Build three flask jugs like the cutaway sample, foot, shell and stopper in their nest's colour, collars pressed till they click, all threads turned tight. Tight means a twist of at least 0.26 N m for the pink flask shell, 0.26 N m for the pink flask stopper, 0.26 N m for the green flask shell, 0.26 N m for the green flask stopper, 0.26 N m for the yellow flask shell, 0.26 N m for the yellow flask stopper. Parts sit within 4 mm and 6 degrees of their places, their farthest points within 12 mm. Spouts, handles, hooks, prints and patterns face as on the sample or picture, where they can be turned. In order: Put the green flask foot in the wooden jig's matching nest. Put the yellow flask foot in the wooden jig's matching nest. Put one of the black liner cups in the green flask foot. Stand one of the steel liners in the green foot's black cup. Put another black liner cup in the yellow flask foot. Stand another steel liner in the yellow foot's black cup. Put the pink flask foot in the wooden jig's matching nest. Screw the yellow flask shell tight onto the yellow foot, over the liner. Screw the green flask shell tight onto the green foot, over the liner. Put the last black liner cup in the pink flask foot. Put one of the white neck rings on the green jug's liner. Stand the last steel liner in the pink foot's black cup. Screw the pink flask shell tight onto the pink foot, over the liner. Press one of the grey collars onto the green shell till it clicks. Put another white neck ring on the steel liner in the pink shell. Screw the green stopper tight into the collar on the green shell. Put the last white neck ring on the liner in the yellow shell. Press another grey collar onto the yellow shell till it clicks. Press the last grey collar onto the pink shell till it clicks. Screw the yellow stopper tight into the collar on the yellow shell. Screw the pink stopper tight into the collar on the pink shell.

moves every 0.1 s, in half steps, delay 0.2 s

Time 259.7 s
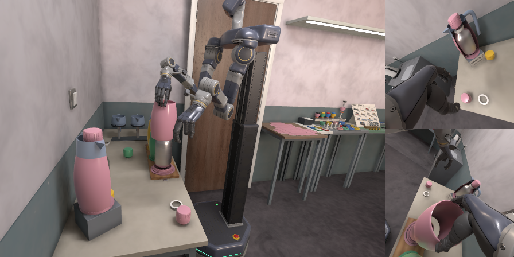C517 R467551533500600499496499400096t516483621i521611622m504610624r487605622l472602603e515547594 L497571451500600500567500574064t515493624i524414625m507414625r490460566l479461560e548555530

R502498503 L502498503
R503498505 L503498505
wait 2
Rt496514502m500492501
hold
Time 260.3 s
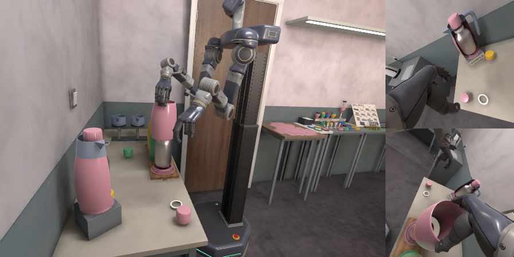C517 R468551533500600499496499400096t516483621i521611622m504610624r487605622l472602603e515547594 L497571452500600500567500574064t515493624i524414625m507414625r490460566l479461560e549555530

R501502502499498498500
R500510504500494496500
R501520506501488493500
R501534506502480495500
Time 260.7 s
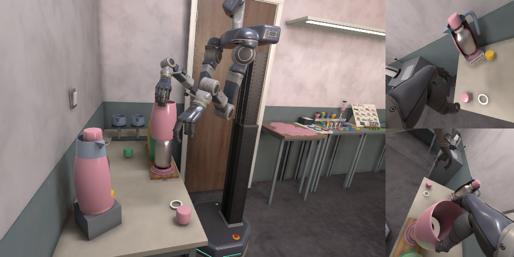C517 R468552533500600499497499400096t515483621i521611622m504611624r487605622l472602603e515547594 L497571452500600500567500574064t515493624i524414625m507414625r490460566l479461560e549555530

R501546506501472497500
R503554505499468498500
R502558503499468498500
R502560503500468500500
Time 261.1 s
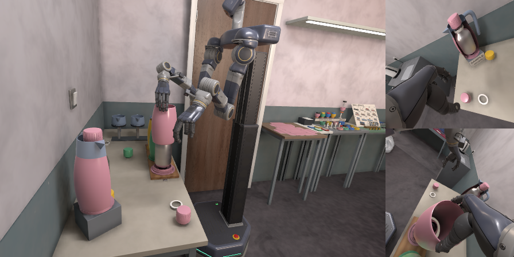C517 R468559534504600500512500401096t515483620i521611622m504611624r487605622l472602603e514547595 L497571452500600500567500574064t515493624i524414625m507414625r490460566l479461560e549555530

R502562503501468502500e492498498
R502562503500466500500t498513503i499488504r501494502e491496496
R502562503498466501500e485494497
R500562504498468501500e483492498
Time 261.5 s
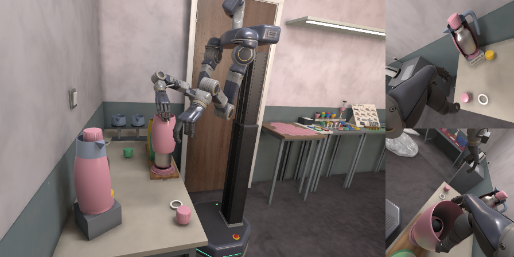C517 R468573534505600502536500407096t515483620i521611622m504611624r487605622l472602603e512547596 L497571452500600500567500574064t515493624i524414625m507414625r490460566l479461560e548556530

R502560503500470500500
R502556503500470500500
R502546503498476501500
R502528503498484501500
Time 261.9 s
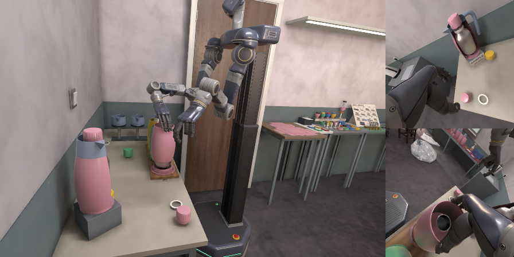C517 R468587534505600503558500419096t514481620i521610622m504609624r487604623l472602603e509545596 L497571452500600500567500574064t515493624i524414625m507414625r490460566l479461560e548556530

R502514503501490502500
Rt499515503i498490503m501494501r501496500
hold
hold
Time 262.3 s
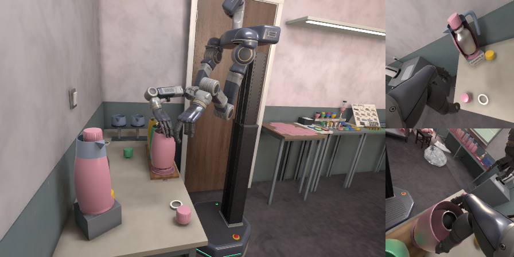C517 R468595535504600503569500428096t514481620i521610622m504609624r487604623l472602603e506543595 L497571452500600500567500574064t515493624i524414625m507414625r490460566l479461560e548556530

R510498494502500499500
R516498488504500500500
R515502489
R510508494504500503500
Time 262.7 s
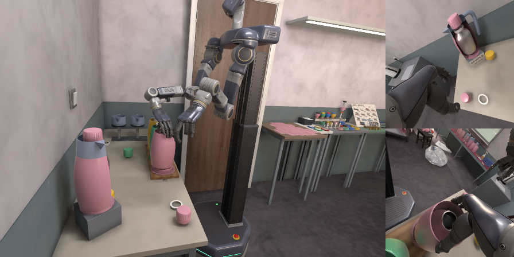C517 R468595534504600504569500428096t515482620i521611622m504610624r487605622l472602603e506543594 L497571452500600500567500574064t515493624i524414625m507414625r490460566l479461560e548556530

R506508499
R501504502
R497502506497502499500
R492500511496502497500
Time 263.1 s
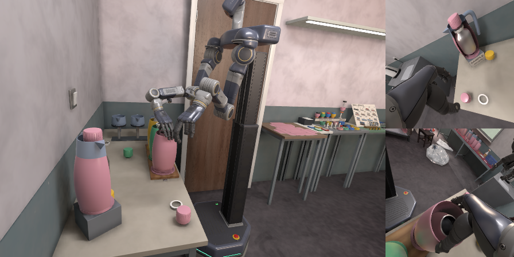C517 R470597532503600507569503428096t515482620i521611622m504609624r487604622l472602603e506543593 L497571452500600500567500574064t515493624i524414625m507414625r490460566l479461560e548556530

R490500515495500496500
R490502515493500495500
R494504510495500496500
R499506507
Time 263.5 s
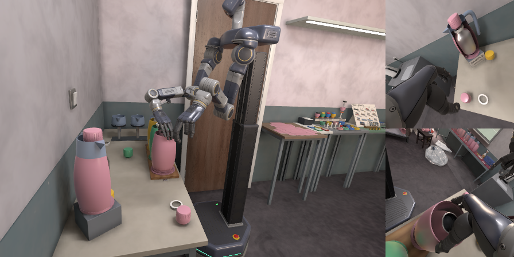C517 R469597534505600505569500427096t515482620i521611622m504609624r487604622l472602603e505543594 L497571452500600500567500574064t515493624i524414625m507414625r490460566l479461560e548556530

R499506503
R501506502
hold
hold
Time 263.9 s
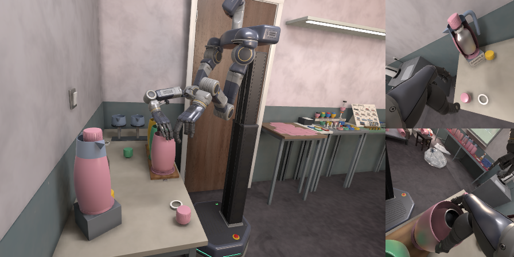C517 R467599535507600503569498427096t515482620i521611622m504609624r487604622l472602603e504542594 L497571452500600500567500574064t515493624i524414625m507414625r490460566l479461560e548556530

hold
R503502501499520498500t499519504i498487504m500493501r501495501
R503502501499540498500t499525505i498485505m500492501r501494502
R503502501500558500500t499526505i498484505
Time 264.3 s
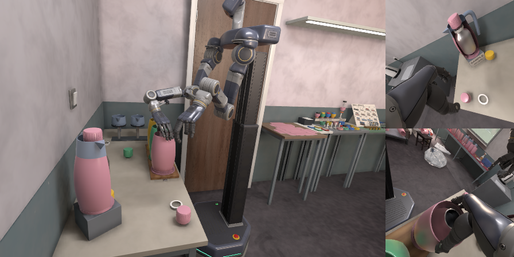C517 R467599535506600503569498427096t515482620i521611622m504609624r487604622l472602603e504542594 L497571452500600500567500574064t515493624i524414625m507414625r490460566l479461560e548556530

R504504500500572500500m501492501
R503504501498580501500r501495501
R503504501500580500500
R500504500499580498500
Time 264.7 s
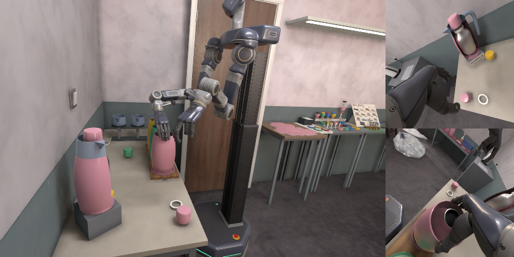C517 R468599534507600500534498406096t516481620i521610622m504609624r487604623l472602603e514549600 L497571452500600500567500574064t515493624i524414625m507414625r490460566l479461560e548556530

R500504500499580498500
R500504500500580500500
R500504500500580500500
R500504500500578500500
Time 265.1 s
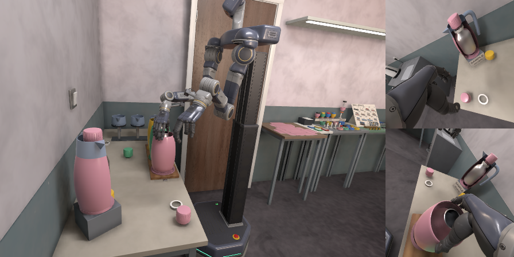C517 R467599533506600496474497403096t515482620i521610622m504609624r487604623l472602603e527555610 L497571452500600500567500574064t515493624i524414625m507414625r490460566l479461560e548556530

R498504501500578500500
R498504501500580500500e517498493
R498504501500580500500t498526504i499485504
R498504501501580502500
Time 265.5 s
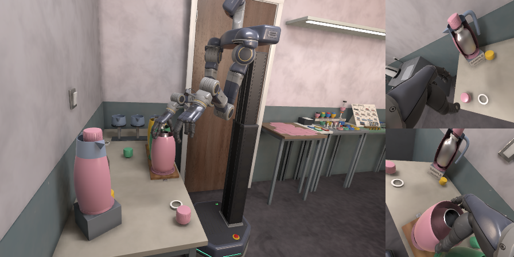C517 R467599533503600493425498434096t516482620i521610622m504609624r487604623l472602603e533556615 L497571452500600500567500574064t515493624i524414625m507414625r490460566l479461560e548556530

R497504502501580502500
R497504502500580500500t497524504
R497506502500580500500
R497506504501580502500t497523504i498486504
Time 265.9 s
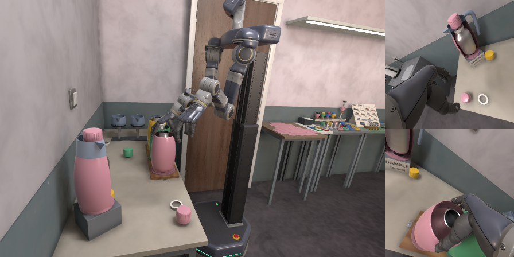C517 R466599533499600492401498488096t516482621i521611622m504609624r487604623l472602603e534555608 L498571452500600500567500574064t515493624i524414625m507414625r490460566l479461560e548555530

R498506505501580502500
R498506505501580502500t499521504m501492501
R499506507503576501500t499520503i499487504
R499504507503564501500t499519503m501492501r502493502
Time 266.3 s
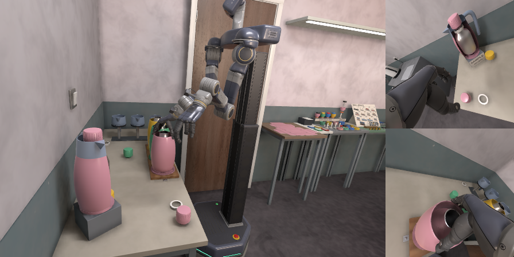C517 R465599533495600493412498547096t514482621i521611622m504610624r487605622l472602603e533548592 L498571452500600500567500574064t515493624i524414625m507414625r490460566l479461560e548555530

R498504505500550500500t499518503i499487504
R499504507501530502500
hold
hold
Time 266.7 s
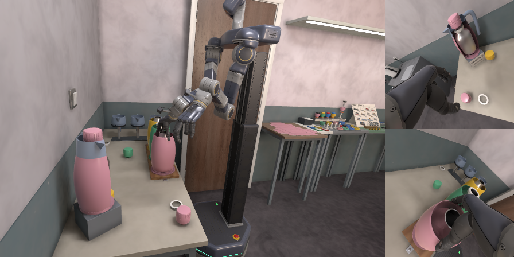C517 R465599533493600497443499582096t515483621i521612622m504611624r487606622l472602603e527539578 L497571452500600500567500574064t515493624i524414625m507414625r490460566l479461560e548555530

hold
Rt498512503i499491504m500494501r501494501
R497502504t500504501i500497501m500498500r500498500
Rt500499500i500501500m500501500r500501500l500501499
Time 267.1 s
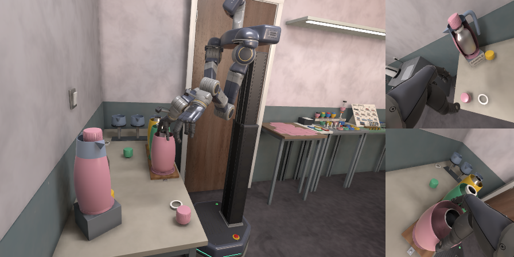C517 R465599534492600497447499585096t515483621i521612622m504611624r487606623l472602603e526538577 L498571452500600500567500574064t515493624i524414625m507414625r490460566l479461560e548555530

R500500504t500499499i500503499m500502499r500503499l500502498
Rt500498498i500505497m500504497r500504498l500504497
R500498504500498500500t501496498i500505497m500505497r500505497l500505497
R501496502500480500500t501493495i500507495m500507495r501510494l500509494e516512512
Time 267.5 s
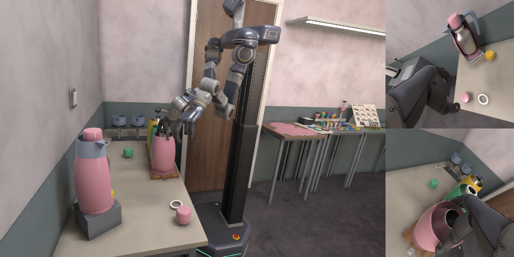C517 R465599534492600497447498585096t514480620i521613621m504612623r487607622l472603603e526538577 L497571452500600500567500574064t515493624i524414625m507414625r490460566l479461560e548555530

R503498501500460500500t498496497i500504497m500504497l500508494
R504498503501442502500t497499498i500501498r501506496l500506495
R503498501501430502500t501501500i500499500r500502498
R503500501500424500500i500499500l500502499
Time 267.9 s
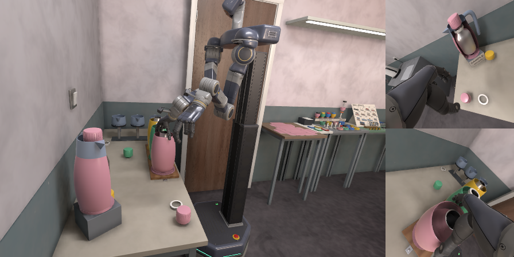C517 R465599533493600496435498576096t514474616i521620617m504619618r487617616l472612596e530541581 L497571452500600500567500574064t515493624i524414625m507414625r490460566l479461560e549555530

R503500501500422500500
R504498500498422501500i500499500
R504498500498422501500
R505500502500422500500
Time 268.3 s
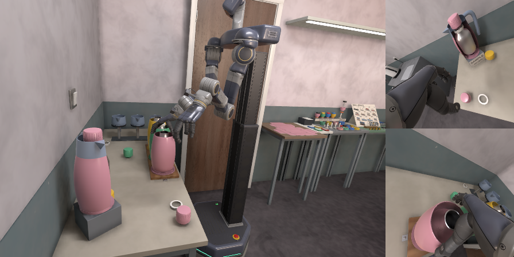C517 R465599533496600494404498529096t515475616i521618617m504619618r488619615l471616594e534551597 L497571452500600500567500574064t515493624i524414625m507414625r490460566l479461560e548555530

R504500503500422500500
R504498503500422500500
R505498504500422500500
R505500504500422500500
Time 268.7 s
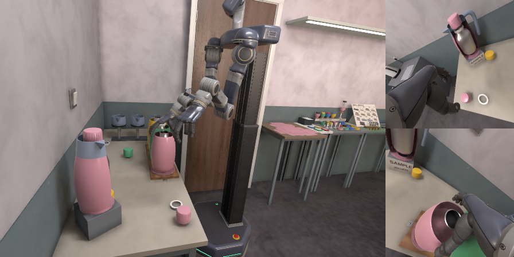C517 R466599533500600492405498470096t515475616i521618617m504619618r488619614l471616594e534555611 L497571452500600500567500574064t515493624i524414625m507414625r490460566l479461560e548555530

R504500503498422501500
R505500504498422501500
R506500503500422500500e474494466
R505498502500420500500
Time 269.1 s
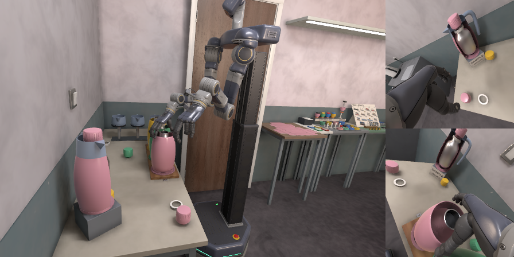C517 R467599533504600493438497421096t515475616i521618617m504619618r488619614l471616594e532556615 L497571452500600500567500574064t515493624i524414625m507414625r490460566l479461560e548555530

R504498503498420501500
R503498505498422501500
R503498505500422500500
R503498505500422500500
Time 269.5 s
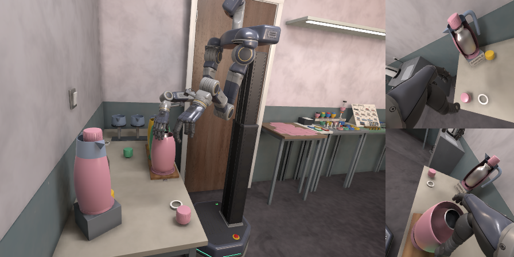C517 R468599533507600497493497400096t515475616i521618617m504619618r488619614l471616594e524554607 L497571452500600500567500574064t515493624i524414625m507414625r490460566l479461560e548556530

R501498506500424500500t500502501i500497502m500495503r500496503l500496503
R501498506500436500500t500511507i500490507m500487507r500488507l500489508
R500498504498452501500t500512507i500490507r500488506l500489508
R502500503498472501500t500510505m500495503r500494503l500495504
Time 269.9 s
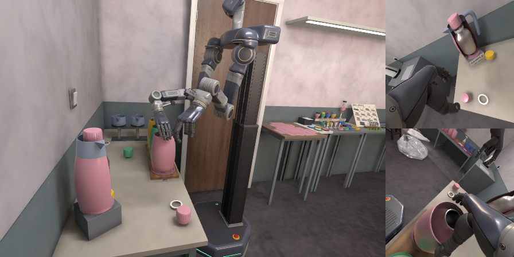C517 R468599534508600501550497414096t515476616i521617617m504618619r488618615l472614595e510547598 L497571452500600500567500574064t515493624i524414625m507414625r490460566l479461560e548556530

R504500503500494500500i500495502r500495501l501496503
R503502501500520500500t498522506i500490503m500496500
R503504498500538500500t499532506i500485504m500493500
R503504498500546500500t500530506i499487503r500495501
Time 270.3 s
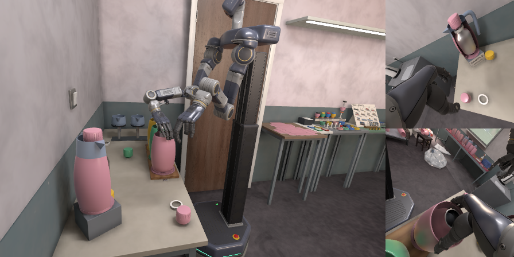C517 R468599535507600502569497427096t516481620i521609623m504609624r488607621l472605602e504543595 L497571452500600500567500574064t515493624i524414625m507414625r490460566l479461560e548556530

R502504499500550500500t500530506i499486504m500492501r500494502
R502504499500560500500t500534505i498483504m500490501r500493502
R501506497500570500500t499535505e563530531
R501506497500574500500t499536505i499482505m500489502
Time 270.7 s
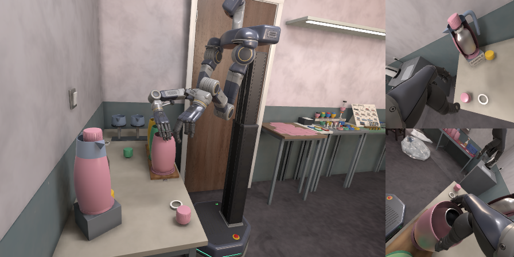C517 R468599534507600501543497410096t516484622i522608623m504609623r487606621l472602603e512548599 L497571452500600500567500574064t515493624i524414625m507414625r490460566l479461560e548556530

R500506500500576500500
R500506500500576500500t498536505r501494501
R498506501500576500500t498527505i499486504m501493501r501496501
R497506499498576501500t497519504i499490503m501495501
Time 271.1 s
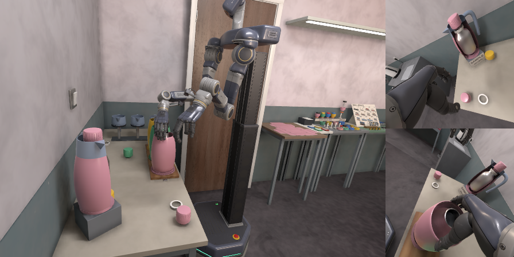C517 R468599534507600497491498400096t517484622i521609623m504609624r487605621l472602603e525554607 L498571452500600500567500574064t515493624i524414625m507414625r490460566l479461560e548556530

R497506499498576501500t497514504i499492503m501496501r501497501
R498506501500576500500t497510503i499494502m500497501
R497506502500576500500t497509502i498495501m500498500
R497506502500576500500t499516504i498492502m500496500
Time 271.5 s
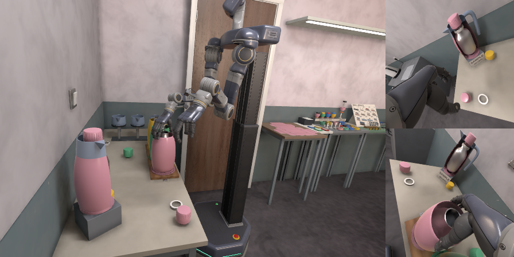C517 R467599533504600494439497421096t516483621i522609623m504610624r487606621l472602603e532556614 L498571452500600500567500574064t515493624i524414625m507414625r490460566l479461560e548556530

R497508504500576500500t500524506i498489503m500494501r501497501
R498506505500576500500t501529506i498486504m500492501r501496501
R498506505502576499500t501532506i498485504e506486446
R497508504501576497500
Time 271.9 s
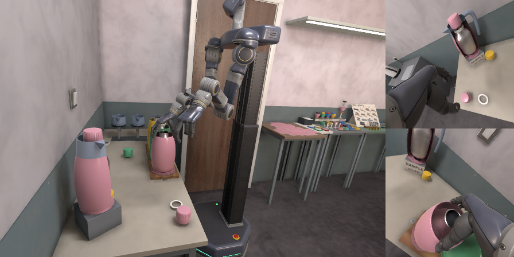C517 R466599532500600492406497466096t515482621i521609623m504608624r488605621l472602603e534556612 L497571452500600500567500574064t515493624i524414625m507414625r490460566l479461560e548556530

R498508505501576497500t501531506
R499508507501576497500
R498508505499574498500
R498508505499574498500t501529506i498487504
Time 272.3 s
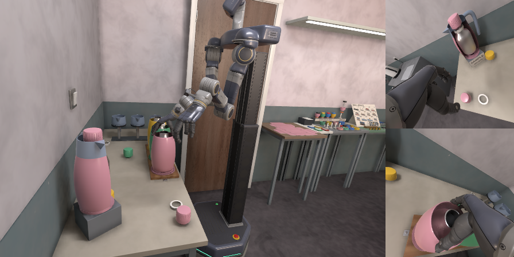C517 R466599533495600493403497522096t515482621i521608623m504608624r487605622l472602603e534552599 L497571452500600500567500574064t515493624i524414625m507414625r490460566l479461560e548556530

R499508507499574498500
R499506507499564498500
R500506504499550498500t502528506m501494501
R500506504499528498500t502527506
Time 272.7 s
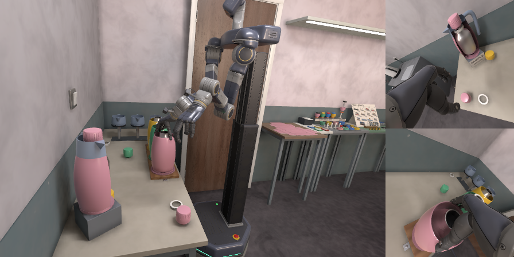C517 R465599533492600496429497570096t515482621i521608623m504608624r487605622l472602603e530543583 L497571452500600500567500574064t515493624i524414625m507414625r490460566l479461560e548556530

Ri498488503
R502506503497502499500
R502506503497502499500
Rt501525506i498490503
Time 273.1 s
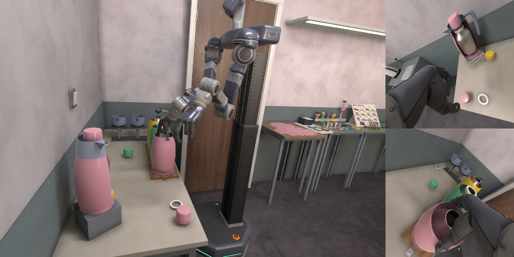C517 R465599534492600499446497584096t516482621i521608623m504608624r487605622l472602603e526537576 L497571452500600500567500574064t515493624i524414625m507414625r490460566l479461560e548556530

Rt500512504i499495502m500497501r500499500
R500504504t499500500i500501500m500501500r500501500
R500502504t500499499i500502499m500502499r500502500l500502499
Rt500497498i500503498m500503498r500503499l500503498
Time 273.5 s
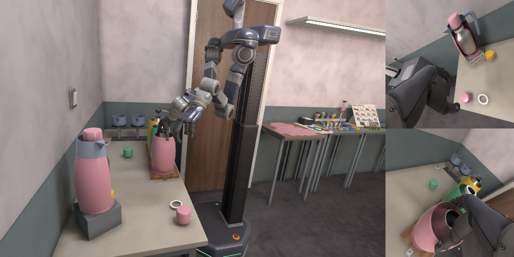C517 R465599534492600499447497585096t516482621i521609623m504608624r487605622l472602603e526537576 L497571452500600500567500574064t515493624i524414625m507414625r490460566l479461560e548556530

R501498502t500497498i500505497m500504497r500504498l500504497
R501496502t499495496i500511493m500509494r500511493l500509493
R503496501498488501500i500513491m500506496r500509495l500510493
R503498501498470501500t499498498i500508494m500504498r500508496
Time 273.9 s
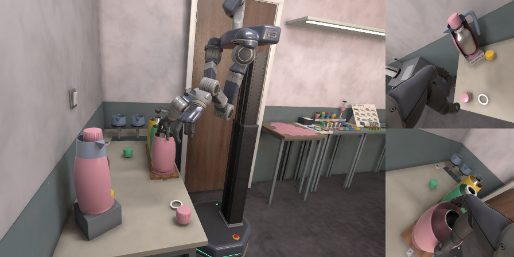C517 R465599534493600498447497585096t516478619i521610623m504611622r487608621l473603603e527537576 L497571452500600500567500574064t515493624i524414625m507414625r490460566l479461560e548556530

R503500501500450500500i500501498l499506495e532538544
R501500502500432500500t500501500i500498500
R501498502500424500500i500498501
R503498501498422501500
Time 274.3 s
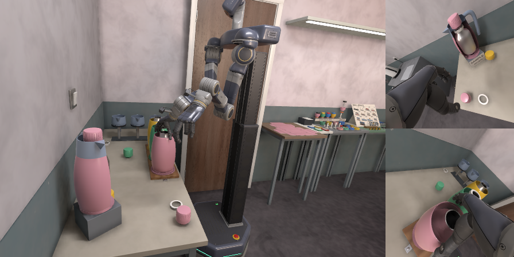C517 R465599533493600496430498571096t515475616i521620616m503618618r487619615l473613596e531543582 L497571452500600500567500574064t515493624i524414625m507414625r490460566l479461560e548556530

R504500500498422501500
R504500500500422500500
R505498502500422500500
R505498502500422500500
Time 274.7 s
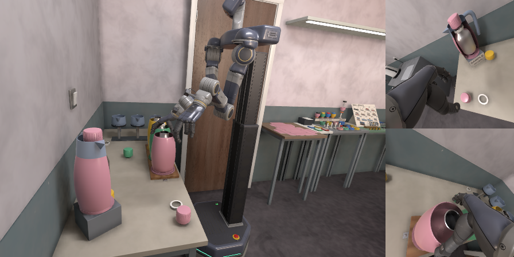C517 R466599533496600493402498520096t516476616i521618617m503618618r487619615l473613596e535552599 L497571452500600500567500574064t515493624i524414625m507414625r490460566l479461560e548556530

R504500503498422501500
R504500503498422501500
R505500504501422502500
R505500504500422500500
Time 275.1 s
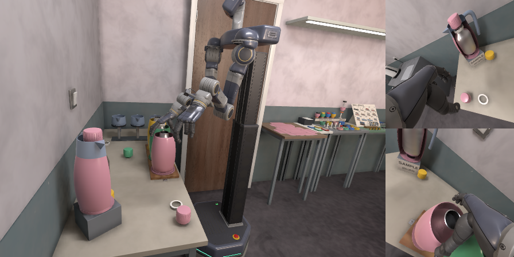C517 R467599532501600492408498461096t516476616i521618617m503618618r487619615l473613596e535556612 L497571452500600500567500574064t515493624i524414625m507414625r490460566l479461560e548556530

R505500504500422500500
R504498503498422501500
R505498502498422501500e469488460
R505500504500420500500
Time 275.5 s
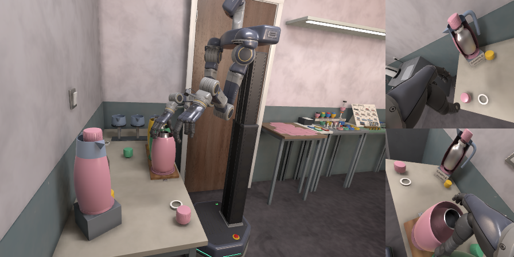C517 R467599533505600494445498416096t516476616i521618617m503618618r487619615l473613596e532556614 L497571452500600500567500574064t515493624i524414625m507414625r490460566l479461560e548556530

R505498504500420500500
R503498505500422500500
R503498505500422500500
R501498506498422501500i500499501m501499501r500497501l499500500
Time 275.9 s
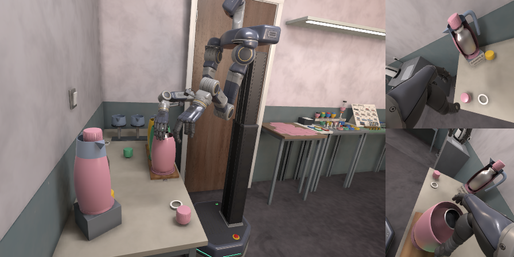C517 R468599534507600498502497400096t516476616i521618617m503618618r487619615l472613596e523553605 L497571452500600500567500574064t515493624i524414625m507414625r490460566l479461560e548556530

R501498506498430501500t500508505i500491506m501491506r500489506l500491507
R503498505500444500500t500512507i500488507m500488507r500487507
R502498503500466500500i500492504m500493504r500495503l500494504
R501498502500486500500t499500500i500494503m500495502r500496502
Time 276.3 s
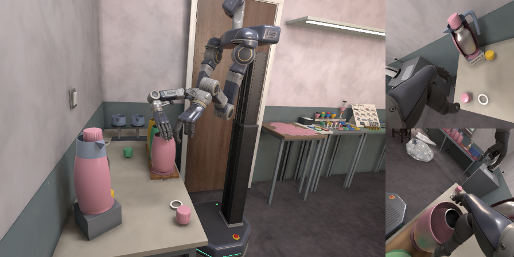C517 R468599534507600501557497418096t515477617i521616619m504616620r487615617l472610598e509546597 L497571452500600500567500574064t515493624i524414625m507414625r490460566l479461560e548556530

R503502501500508500500t498506501i500494502m500497500r500496501l499499501
R503502501500532500500t498518503i500488503m500494500
R503502501500544500500t500529505i499485504m500492501
R502502499500546500500m500491501r501495501
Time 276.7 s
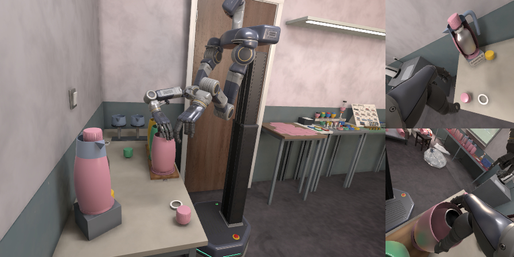C517 R468599535507600502567497426096t516481620i521607624m504609624r487606622l472602603e505543595 L497571452500600500567500574064t515493624i524414625m507414625r490460566l479461560e548556530

R502502499500552500500t499529504i499480505m500487503l500498501
R501504497500562500500
R501504497500568500500
R502506499500568500500
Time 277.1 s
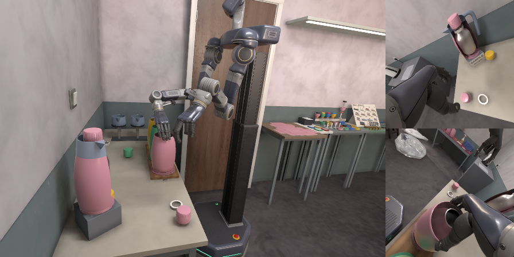C517 R468599534508600500537497407096t517485621i521607624m504609624r487605622l472602604e514549600 L497571452500600500567500574064t515493624i524414625m507414625r490460566l479461560e548556530

R500506500500568500500
R498508501501568502500
R497508499501568502500
R498508501500568500500t497528504i499481505e535508526
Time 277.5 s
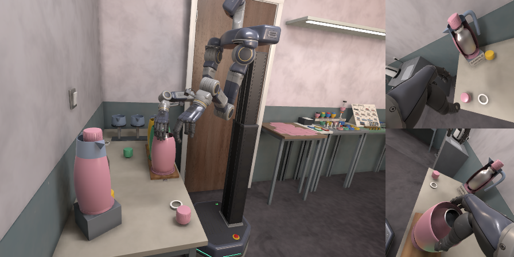C517 R468599533507600496487497401096t517484621i521607624m504608625r487605622l472600605e525554608 L498571452500600500567500574064t515493624i524414625m507414625r490460566l479461560e548556530

R498510501500568500500
R498510501500568500500t496526503i499482504
R498510501502568499500t496526503i499483504m500489501
R497510502502568499500t496524503i499484504m501490501
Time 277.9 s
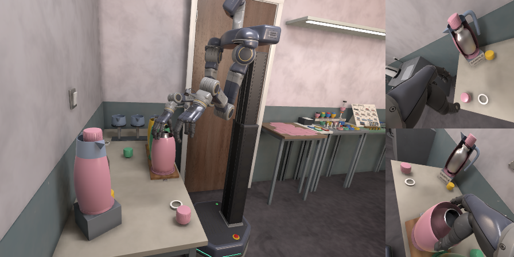C517 R467599533504600493440497420096t518484621i521607624m504608625r487605622l472600605e533556614 L498571452500600500567500574064t515493624i524414625m507414625r490460566l479461560e548556530

R497512502501570502500t496522503
R497512502501570502500t495521503m501488502
R495512503500568500500t495513502i499488504m500491502r501496501
R495512503500568500500t495508500i499490503m500493501r501497501
